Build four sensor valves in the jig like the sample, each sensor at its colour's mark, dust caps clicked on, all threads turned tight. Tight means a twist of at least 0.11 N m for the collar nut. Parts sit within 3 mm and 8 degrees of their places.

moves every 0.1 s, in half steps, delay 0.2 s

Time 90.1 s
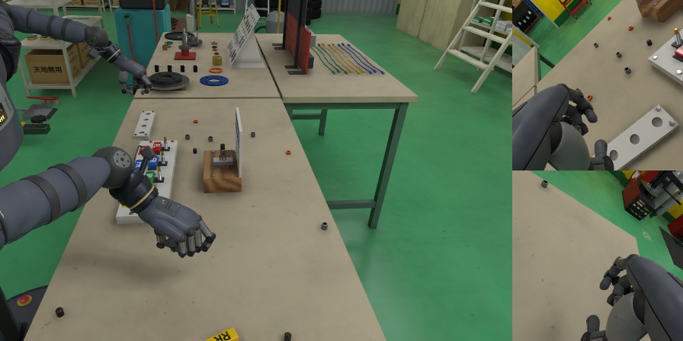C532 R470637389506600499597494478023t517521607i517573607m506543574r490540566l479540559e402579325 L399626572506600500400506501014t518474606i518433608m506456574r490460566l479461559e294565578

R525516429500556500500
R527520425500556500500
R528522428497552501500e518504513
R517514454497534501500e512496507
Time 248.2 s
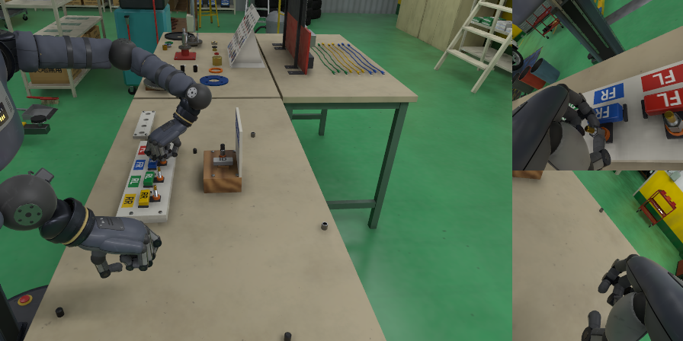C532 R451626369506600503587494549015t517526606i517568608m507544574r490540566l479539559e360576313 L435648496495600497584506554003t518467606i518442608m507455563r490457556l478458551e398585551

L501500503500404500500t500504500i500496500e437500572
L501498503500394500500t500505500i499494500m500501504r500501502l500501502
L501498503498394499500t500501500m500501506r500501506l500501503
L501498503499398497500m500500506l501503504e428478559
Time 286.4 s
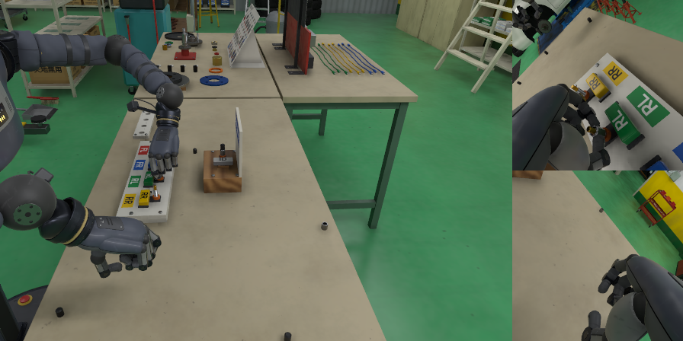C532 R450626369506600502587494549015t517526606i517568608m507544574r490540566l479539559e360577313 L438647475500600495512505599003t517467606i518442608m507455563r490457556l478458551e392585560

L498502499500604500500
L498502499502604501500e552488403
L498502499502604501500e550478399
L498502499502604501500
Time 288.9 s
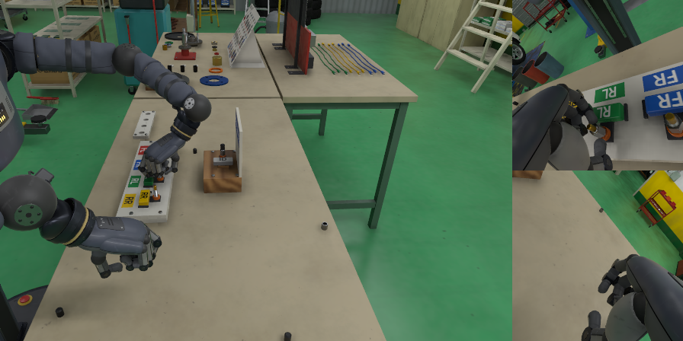C532 R451626369506600503587494549015t517526606i517568608m507544574r490540566l479539559e360577313 L438648474496600498580504559011t517472607i517434608m507457572r490460562l478460555e406585538

L501500503499398497500r500500502
L499498502498408499500r500500502l500500502
L499498502498418499500e467458543
L499498502499428497500
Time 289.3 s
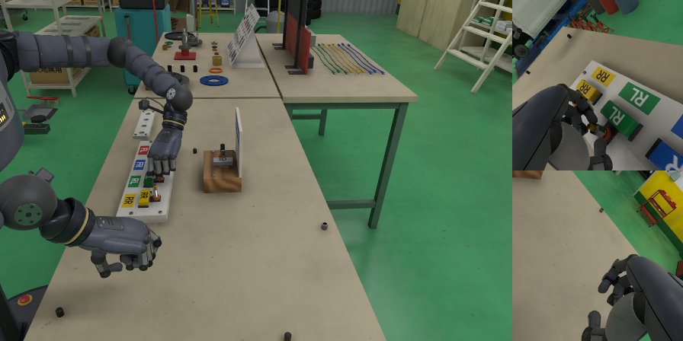C532 R451626369506600503587494549015t517526606i517568608m507544574r490540566l479539559e360577313 L438648475499600496517504598011t517472607i517434608m507456574r490460565l478460558e395584557

L499498502499438497500
L497500501498448499500l501501501e499444502
Re500500500 L497500501498452499500
L497500501500452500500
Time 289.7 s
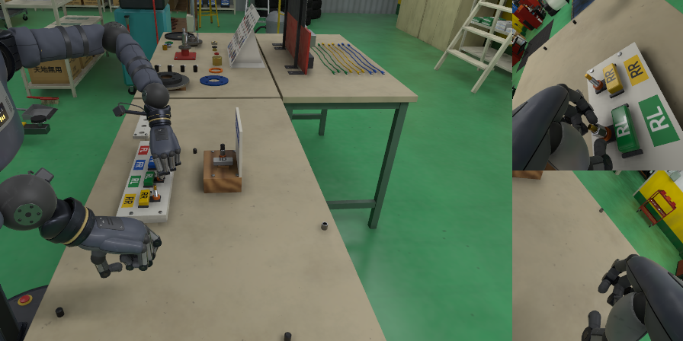C532 R451626369506600503587494549015t517526606i517568608m507544574r490540566l479539559e360576313 L438648475503600496460505591011t517472607i517434608m507456574r490460566l478460559e390571563

L497502501499444502500
L500496500498434499500
L499500502500426500500e504554493
L502500501501414498500
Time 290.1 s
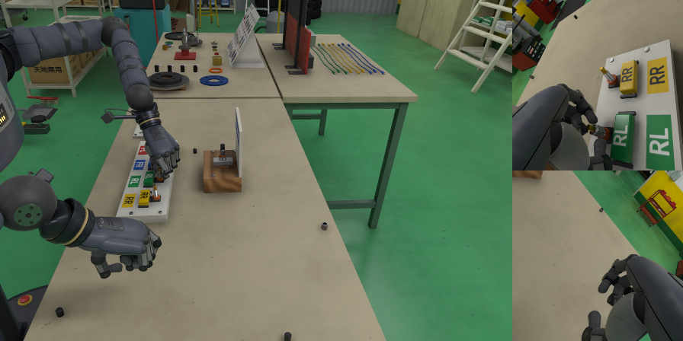C532 R451626369506600503587494549015t517526606i517568608m507544574r490540566l479539559e360577313 L438648475503600497433505574011t517472607i517434608m507456574r490460566l479461560e389573564

L503500499501402498500
L500500500501396498500e551548433
L497498501501398498500
L498498499501414498500
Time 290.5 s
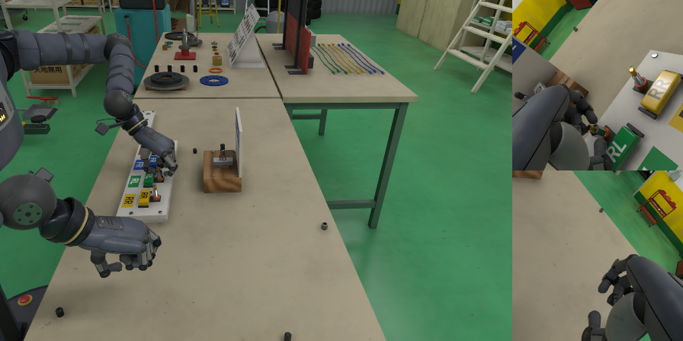C532 R450626369506600502587494549015t517526606i517568608m507544574r490540566l479539559e360576313 L438647476505600499402505522011t517472607i517434608m507456574r490460566l479461560e392585559

L498502499502436501500e532526440
L497502501503464502500
hold
L498500499502498501500
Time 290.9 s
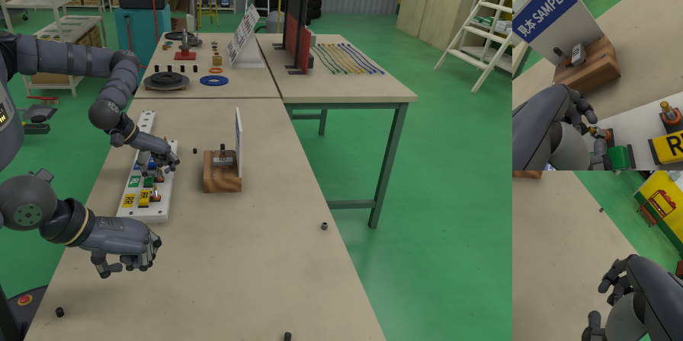C532 R451626369506600503587494549015t517526606i517568608m507544574r490540566l479539559e360576313 L438647476506600501408506461011t517472607i517434608m507456574r490460566l479461560e401593545

hold
Lt500496500i500504500
Lt501495500i501505500
hold
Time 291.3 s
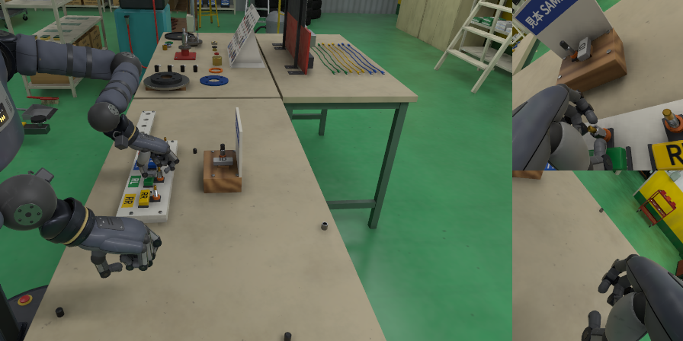C532 R451626369506600502587494549015t517526606i517568608m507544574r490540566l479539559e360576313 L438647476505600503411506455011t517472607i517434608m507456574r490460566l479461560e402593543

Li500505500
L501500503500504500500i500505500
L502500501500524500500t500502500i500502500
L502500501500548500500t500499498i501502498r500500499l500500499
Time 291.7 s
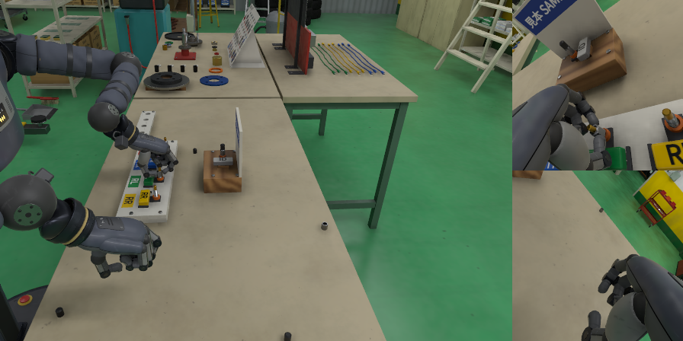C532 R451626369506600503587494549015t517526606i517568608m507544574r490540566l479539559e360576313 L438647476505600503411506456004t518467607i518440608m507456574r490460566l479461560e402593543

L502500501499574502500t500494497i501504497m500500497r500500497l500500497e465466565
L500500500499592502500t500491496i501507496l501500497
L502498501498602499500m500500497r500500497e447454575
L502500501498602499500t501491496i502509497m500500497r500500497l501499497
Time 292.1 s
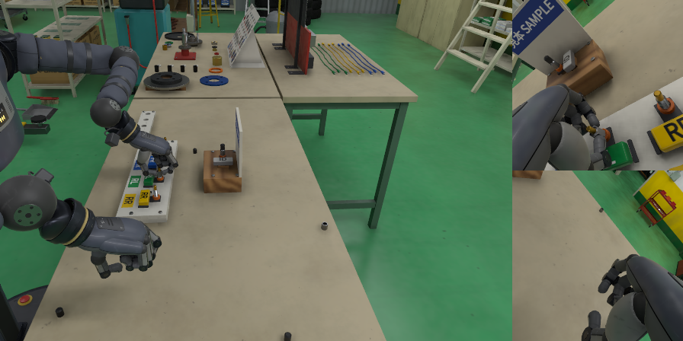C532 R451626369506600503587494549015t517526606i517568608m507544574r490540566l479539559e360576313 L438647475505600502401505486004t518468606i519441607m507456573r490460565l479461559e398589551

L502500501497592501500m500500497
L501500498497582501500m500500497r500500497e490432517
L501500498497572501500t501491495i501508495m500500497r500500497l500500498
L500500500499558502500e514424481
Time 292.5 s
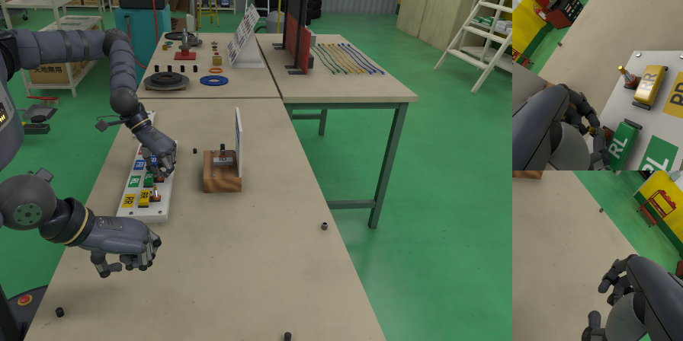C532 R450626369506600503587494549015t517526606i517568608m507544574r490540566l479539559e360576313 L438647475504600498417505555003t518467606i519442608m507456569r490460562l479460555e389580563

L502500501500548500500m500500497r500499497l500500498
L504498500498542499500
L503498499498542499500e496540510
Re502494501 L501500498500548500500m500499498r499499499l500499499e494582513
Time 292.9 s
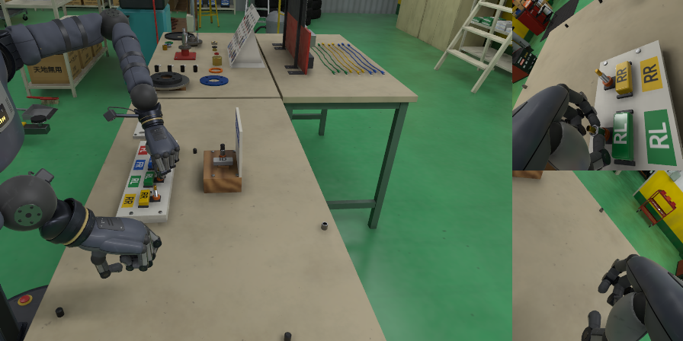C532 R451627369506600503587494549015t517526606i517568608m507544574r490540566l479539559e360577313 L438648475503600496449505586003t518466606i519442608m507456566r491460559l479460553e391565561

L500500500500562500500e496606502
L498500499500576500500
L499502497500588500500r500499499l500499499
L499502497500596500500
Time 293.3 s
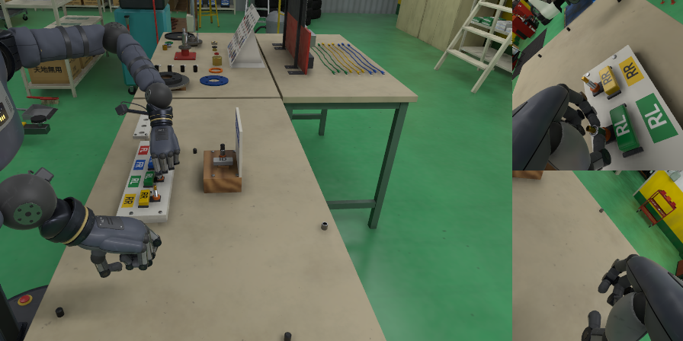C532 R450626369506600502587494549015t517526606i517568608m507544574r490540566l479539559e360576313 L438647475501600495483505598003t518467606i519442607m507455563r490458557l479459552e390579562

L499500497500602500500
L498500499500604500500
L498500499502606501500e555496402
L498500499503604499500e551478402
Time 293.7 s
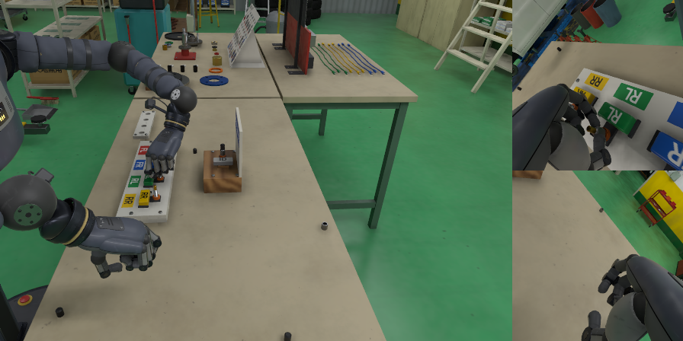C532 R451626369506600502587494549015t517526606i517568608m507544574r490540566l479539559e360576313 L438647474498600495549506587003t518467606i519442607m507455563r490458556l478458551e399588550

L498500499503604499500
L497500501503604499500e531480411
L497500501503606499500
L498500503504604498500
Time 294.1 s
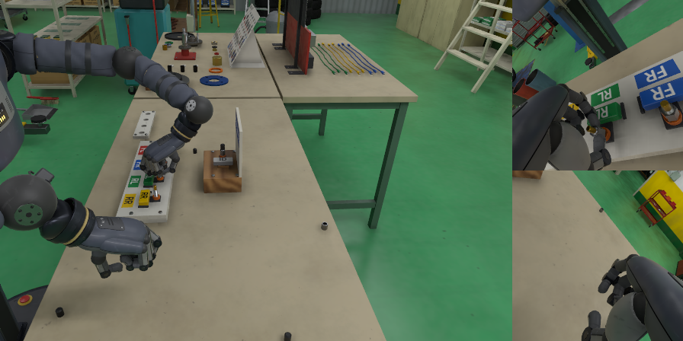C532 R451626369506600502587494549015t517526606i517568608m507544574r490540566l479539559e360576313 L437647474494600497596506529003t518467606i519442607m507455563r490458556l478458551e409586530

L498500503504590498500
L501500503504572498500
L501500503503546499500
hold
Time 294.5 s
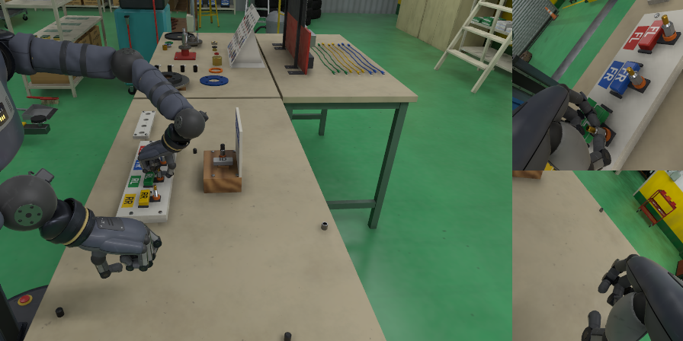C532 R451626369506600503587494549015t517526606i517568608m507544574r490540566l479539559e360576313 L437647474494600501591506458003t518467606i519442607m507455563r490458556l478458551e412584517

L501500503501504498500
hold
hold
L500500500
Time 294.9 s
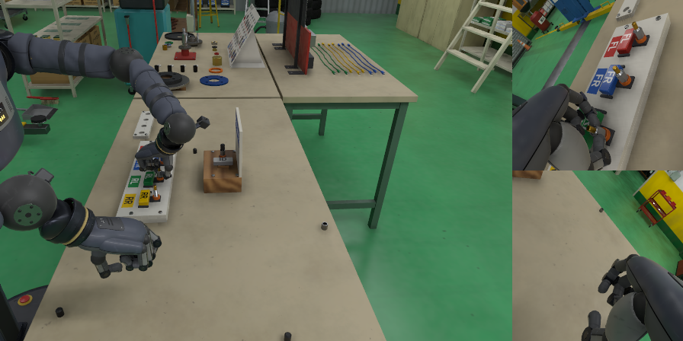C532 R451626369506600503587494549015t517526606i517568608m507544574r490540566l479539559e360576313 L437647475495600503580506441003t518467606i519442607m507455563r490458556l478458551e413583515

hold
Lt501494497i500506497
L500500500500498500500t500499499i500502499
L500500500500492500500t500501500i500499500
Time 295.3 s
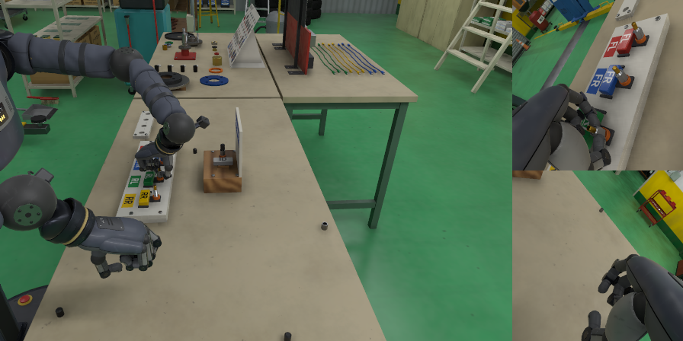C532 R451626369506600503587494549015t517526606i517568608m507544574r490540566l479539559e360576313 L437647475495600504580506441003t518467606i519442607m507455563r490458556l478458551e413582515

L500500500500472500500t500503500i501498500
L500498500500448500500t500504500i500496500
L502500501500424500500t500505501i500494500m500500501r500500501l500500501e492502533
L502500501498406499500t500503500i499495500m500501505r500500503l500501503
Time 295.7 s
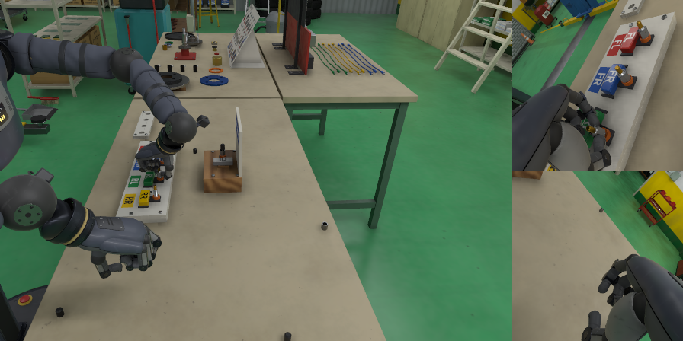C532 R451626369506600503587494549015t517526606i517568608m507544574r490540566l479539559e360576313 L437647474495600503585506448005t518468606i519440608m507455563r490458556l478458551e412583516

L504500500498398499500i499497500m500501506r500501503l501503504e482506568
L502500501500396500500i499499500m500500506r500502507l500501504
L502498501500396500500t499500500i499500500m500500506l500501502
L502500501498396499500m500500505r500500504l500500502
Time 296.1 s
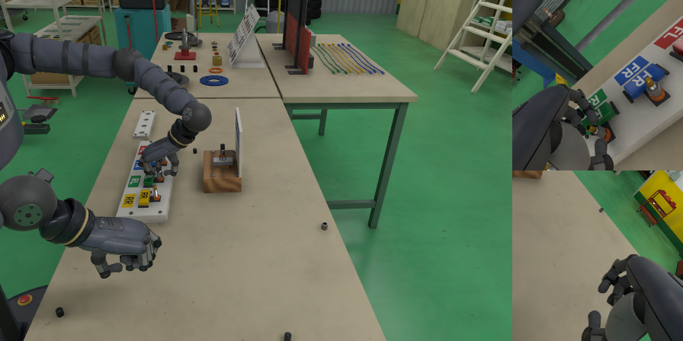C532 R451626369506600503587494549015t517526606i517568608m507544574r490540566l479539559e360576313 L437648474495600500599505510012t518472606i518435608m507456567r490458559l478460553e410585525

L501500503498396499500r500500502
L501498503498396499500m499500502r500500502l501500502e442502598
L501500503498396499500
L502498501498398499500l500500502e446478577
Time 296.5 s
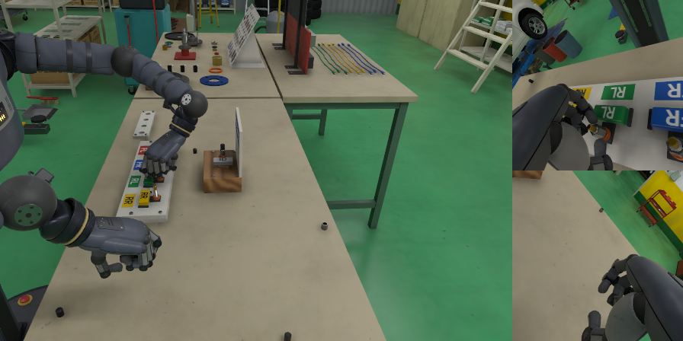C532 R451626369506600503587494549015t517526606i517568608m507544574r490540566l479539559e360576313 L438647474496600497565505576012t517472606i518434608m507456573r490459564l478461556e402588544

L499498502498406499500l500500502
L499498502499416497500e473428540
L498500499499430497500e493406515
Re502496501 L500498500498446499500e500412500
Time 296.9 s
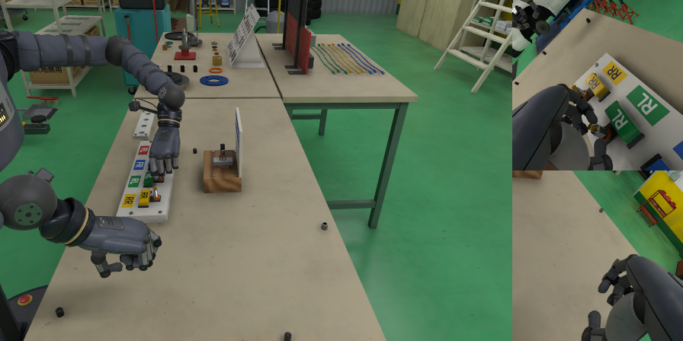C532 R451626369506600503587494549015t517526606i517568608m507544574r490540566l479539559e360576313 L438647475499600496497504600012t517472606i518434608m506456574r490460566l478461558e391584560

L498500499498458499500e508424486
Re497506501 L496502502500460500500
L497498501498462499500
L497502501499454502500
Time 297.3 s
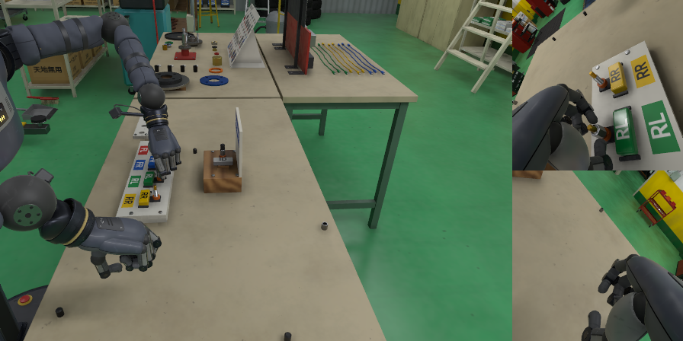C532 R451626369506600502587494549015t517526606i517568608m507544574r490540566l479539559e360576313 L438648475502600496456505590012t517472606i518434608m506456574r490460566l479461559e391566561

L499500502500440500500
Re500502500 L501498503501428498500e496566507
L503498502501418498500
L503498499501406498500e531554465
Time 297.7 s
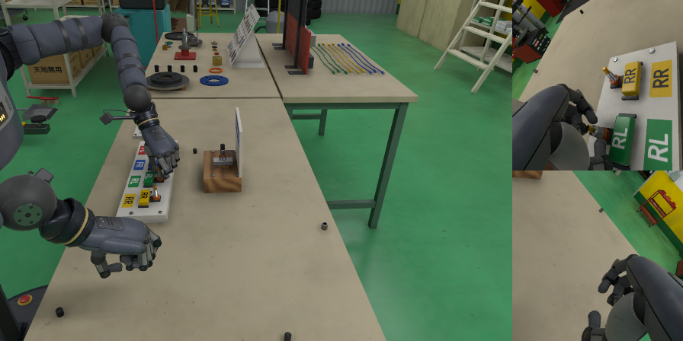C532 R451626369506600503587494549015t517526606i517568608m507544574r490540566l479539559e360576313 L438648475503600496428505569012t517472606i518434608m506456574r490460566l479461559e390571563

L500500500501398498500
L497500501501394498500e555544421
L497500501500406500500
L498500499502426501500
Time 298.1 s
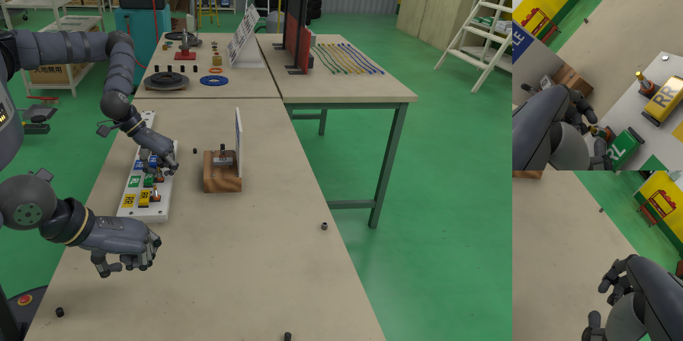C532 R451626369506600502587494549015t517526606i517568608m507544574r490540566l479539559e360577313 L438647476506600499401506510012t517472606i518434608m506456574r490460566l479461559e395583557

L496500500503454502500
L497500501502480501500
hold
hold
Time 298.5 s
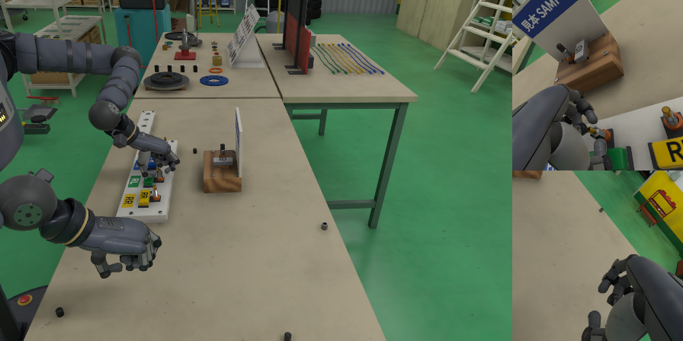C532 R451626369506600503587494549015t517526606i517568608m507544574r490540566l479539559e360577313 L438647476505600502410506457012t517472606i518434608m506456574r490460566l479461559e402589544

L498500499502500501500t500499500i500501500
Lt500495500i500505500
L500500500
Li500505500
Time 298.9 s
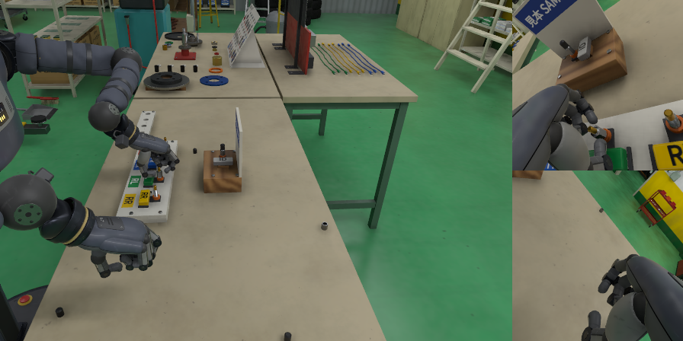C532 R451626369506600502587494549015t517526606i517568608m507544574r490540566l479539559e360577313 L438647476505600502411506455012t517472606i518435608m506456574r490460566l479461559e403590543

L499500502500504500500t500498500i500505500
L500502500500524500500i500505500e493482519
L500502500500548500500t500502500i500503500
L502502501500574500500t501499498i501503498
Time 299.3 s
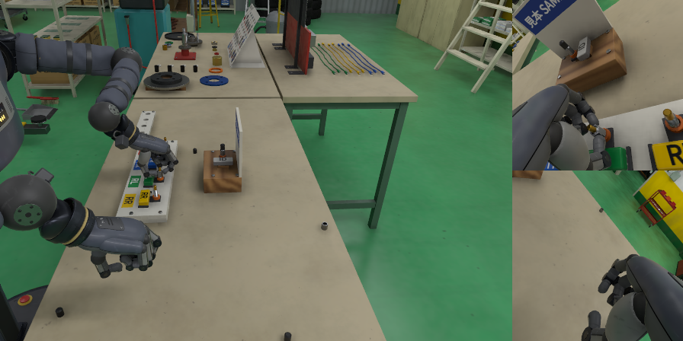C532 R451626369506600503587494549015t517526606i517568608m507544574r490540566l479539559e360577313 L438647476505600503410506456004t517467607i518440608m506456574r490460566l479461559e403590543

L502500501500592500500t501494497i501506496m500500497r500500497l500500498e452462578
L502500501500602500500t501491496i502508495l501500497
L500500500499602502500m500500497r500500497e454448561
L501500498497594501500t501490496i502509496m500500497r500500497l501499498
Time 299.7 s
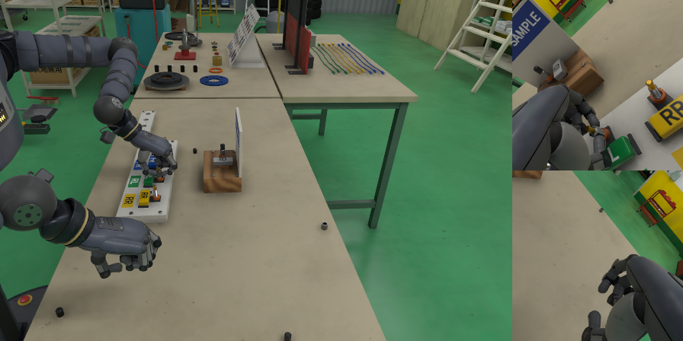C532 R451626369506600503587494549015t517526606i517568608m507544574r490540566l479539559e360577313 L438648475506600501400505504004t518468606i518441608m506456573r490460565l479461559e396583555

L501500498497584501500m500500497r500500497l501500498
L501498498497572501500m501500497l500500498
L501498498497556501500m501500497r500500497l500500498e516422474
L503498499500542500500
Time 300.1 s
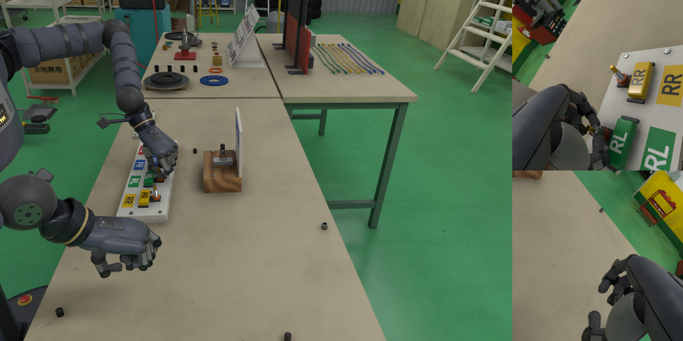C532 R451626369506600502587494549015t517526606i517568608m507544574r490540566l479539559e360577313 L438648475504600497426505567003t517467606i519442608m506456569r490460561l479460555e390572563

L503500499500536500500m500500497r500499497l500499498e506484490
L503500499500534500500e492540516
L500500500500536500500
Re502498501 L500500500500548500500t502491495m500499498r499499499l500499499e491592518
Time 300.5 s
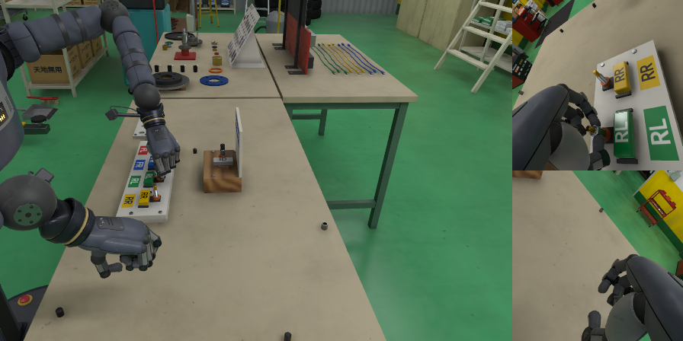C532 R451627369506600503587494549015t517526606i517568608m507544574r490540566l479539559e360577313 L438648475503600496453505588003t517467607i520442608m507456566r490460558l479460553e393560558

L499500497499566502500e499612502
L498500499499578502500
L498500499498590499500r500499499
L499500497500600500500
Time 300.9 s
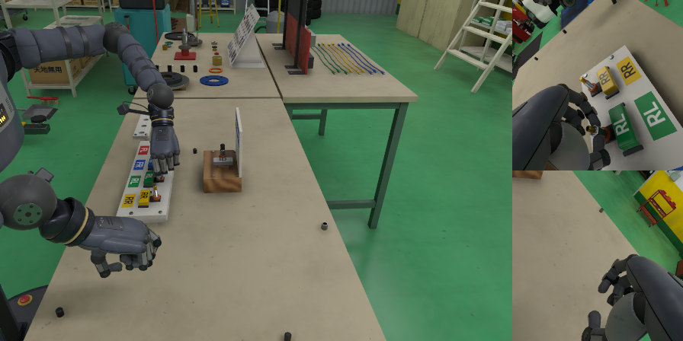C532 R451626369506600502587494549015t517526606i517568608m507544574r490540566l479539559e360577313 L438648475500600495487505599003t517467607i520442608m507455563r490458557l478459552e391579561

L499500497500604500500
L498502499500604500500e556502408
L498502499502604501500
L498500499503606499500e548480398
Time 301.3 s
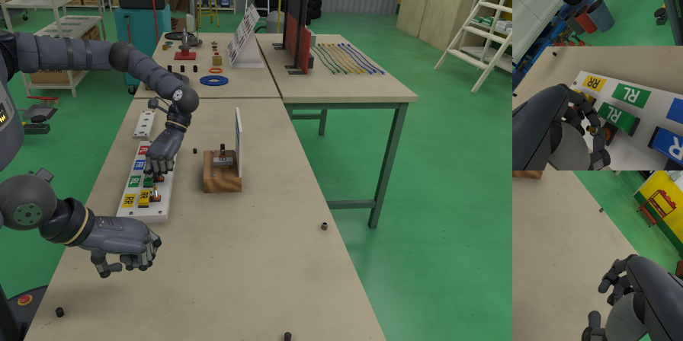C532 R451626369506600502587494549015t517526606i517568608m507544574r490540566l479539559e360577313 L438647474497600495554506584003t517467606i520442608m507455563r490458556l478458551e400588548

L497500501503604499500
L497500501503604499500e526478415
L497500501503604499500
L498500503504602498500
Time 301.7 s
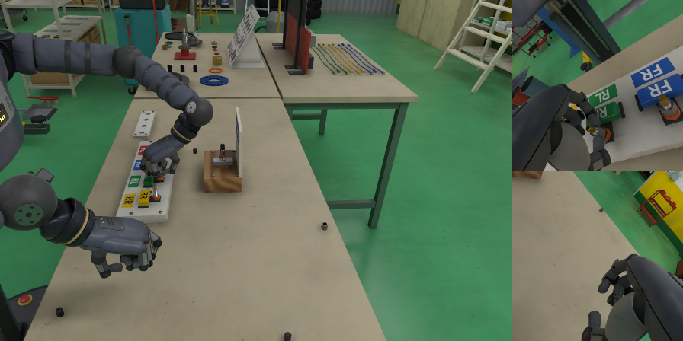C532 R451626369506600502587494549015t517526606i517568608m507544574r490540566l479539559e360576313 L437648474494600498599506514003t517467606i520442608m507455563r490458556l478458551e411584524

L500500504504586498500e506504464
L501500503503566499500
L501500503503536499500
hold
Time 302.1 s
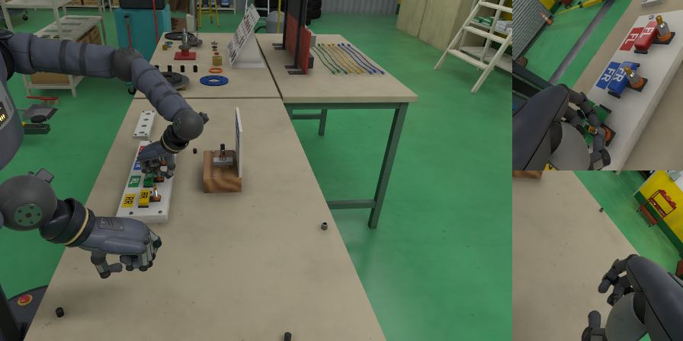C532 R451627369506600503587494549015t517526606i517568608m507544574r490540566l479539559e360576313 L437648474494600502589506455003t518467606i520442608m507455563r490458556l478458551e412584516

L501500503501502498500
hold
hold
L500500500
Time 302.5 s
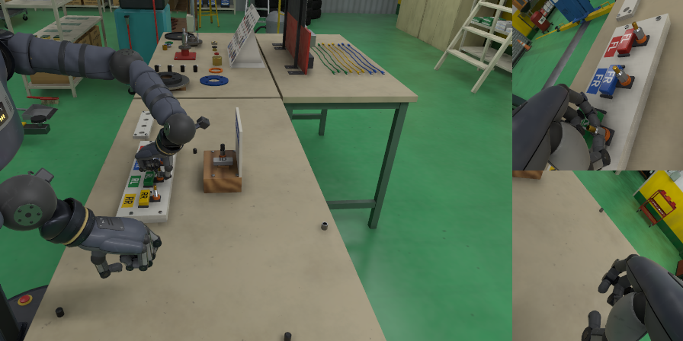C532 R451626369506600503587494549015t517526606i517568608m507544574r490540566l479539559e360576313 L437648475495600504580506441003t517467606i520442608m507455563r490458556l478458551e413584515

hold
Lt501495498i500505498
L500500500500498500500t499500500i500501500
L500500500500486500500t500502500i500499500
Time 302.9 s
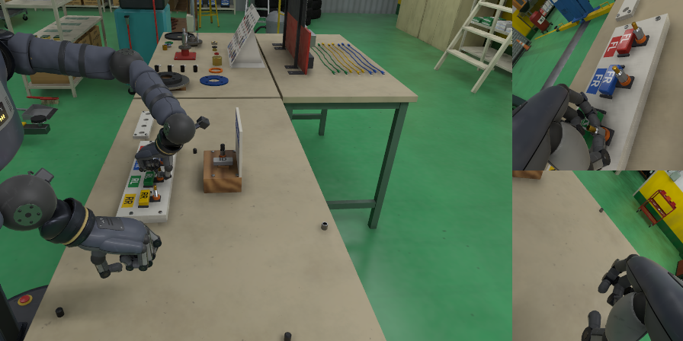C532 R451626369506600503587494549015t517526606i517568608m507544574r490540566l479539559e360576313 L437648475495600504580506441003t517467606i519442608m507455563r490458556l478458551e413584515

L500500500500466500500t500503500i500497500
L502500501500440500500t500504501i500496499e497502520
L502500501500416500500t500505500i499493499m500501503r500501502l500501502e495494535
L502498501499402497500t500502500m500501507r500503503l500502504
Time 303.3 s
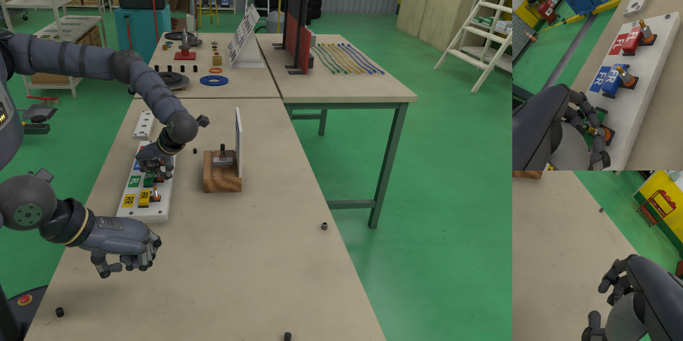C532 R451626369506600503587494549015t517526606i517568608m507544574r490540566l479539559e360576313 L437648475495600504587506451006t517468607i519440609m507455563r490458556l478458551e412585516

L502498501498398499500i499497500m500502507r500501506l500501503e481508573
L502500501498396499500m500500506r500501504l501502503
L502500501500394500500m500500505r500500503l501502503
L502500501498396499500i499500500r500500502
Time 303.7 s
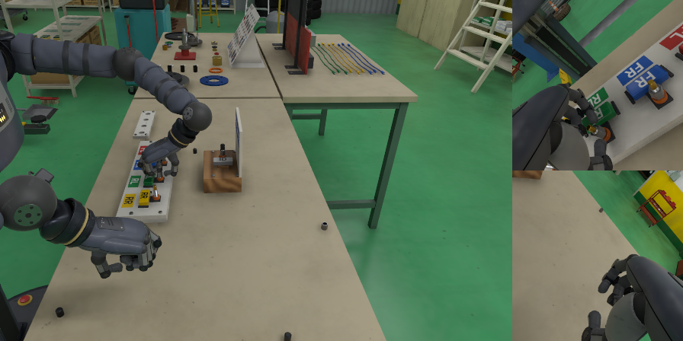C532 R451626369506600503587494549015t517526606i517568608m507544574r490540566l479539559e360577313 L437648474495600500599505515012t517472607i518434608m507457569r490460560l478460555e410585526

L501498503498396499500r500500502l500500502
L501498503498396499500r500500502e443500594
L501498503498396499500r500500502l500499501
L501500503498400499500r500500502l501500501
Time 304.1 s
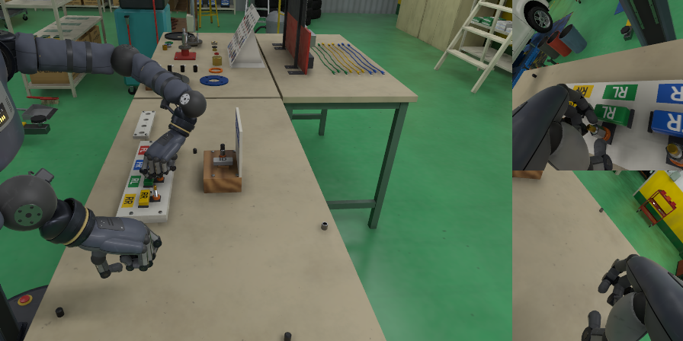C532 R451626369506600503587494549015t517526606i517568608m507544574r490540566l479539559e360576313 L438648474497600497552504585011t517472607i517434608m507457574r490460564l478462558e398588551

L499500502498410499500l501500501e458456557
L500498500499420497500e479416534
L500498500499434497500e498400508
L498498499498450499500e503414495
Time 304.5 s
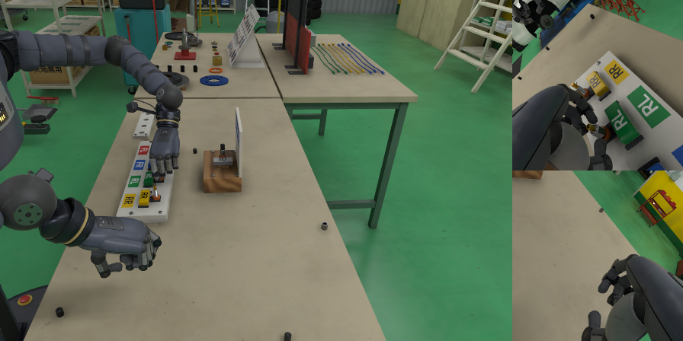C532 R451626369506600503587494549015t517526606i517568608m507544574r490540566l479539559e360576313 L438648475499600496493504600011t517472607i517434608m507457574r490460566l479461559e391583561

L497500501498458499500e507428485
L496500502500462500500
L497498501499462502500
L497500501500450500500
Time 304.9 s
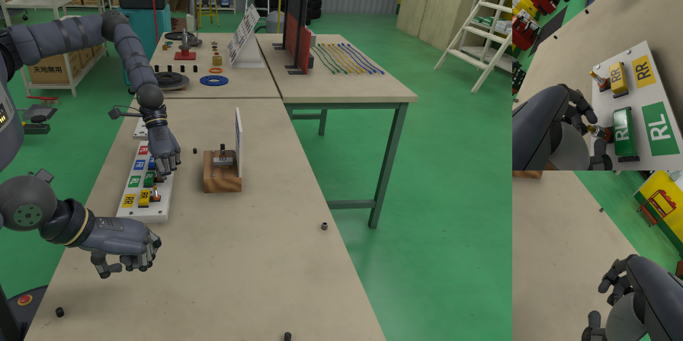C532 R451627369506600503587494549015t517526606i517568608m507544574r490540566l479539559e360577313 L438648475503600496454505589011t517472607i517434608m507457574r490460566l479461559e392565560

L499500502500436500500
L502500504501426498500
L503500502501414498500e517562480
L500498500499402497500
